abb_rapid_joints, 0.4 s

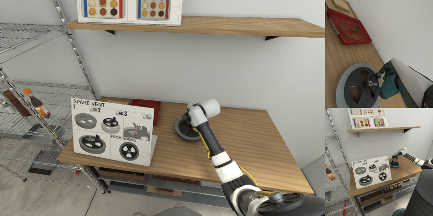R joints 14 24 100 13 -71 3, 522 -386 114, 8 -15 -99, 100 -3 9, 17, tips 15 24 124, 15 70 125, 6 43 74, -10 40 66, -22 39 59. Torso joints 454. Base. Camera 68 -35 702, 68 -26 -68, -36 -93 0
MoveAbsJ [13.5,23.6,99.9,13.4,-71.1,2.8], vmax, fine, tool0;
g_MoveTo 17.2;
Set_thumb [14.8,24.3,124.0];
Set_index [15.2,69.8,125.4];
Set_middle [6.2,43.2,74.4];
Set_ring [-9.8,40.3,65.9];
Set_little [-21.5,38.9,59.5];
Set_torso [454.4];
Set_base [0.0,0.0,0.0];

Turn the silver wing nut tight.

MoveAbsJ [12.4,20.0,101.8,2.3,-70.1,14.7], vmax, fine, tool0;
Set_thumb [14.6,24.2,124.0];
Set_index [14.9,69.8,125.1];
Set_middle [6.4,43.4,74.1];
Set_ring [-9.8,40.3,65.2];
Set_little [-20.8,39.1,58.9];
Set_base [-0.1,0.0,0.0];
